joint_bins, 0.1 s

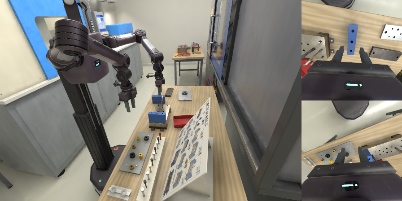R joints 115 38 -128 130 -61 1 16, 347 -148 181, 0 0 -100, 34 94 0, 40. L joints 97 41 -123 98 -61 2 145, 473 217 104, 0 0 -100, 1 100 0, 50. Torso joints 859. Base. Camera 644 -829 624, -21 85 -49, 98 18 -10

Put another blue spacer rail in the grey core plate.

128 128 128 128 128 128 128 92 125 127 128 126 130 127 127 117 128 128 128 128
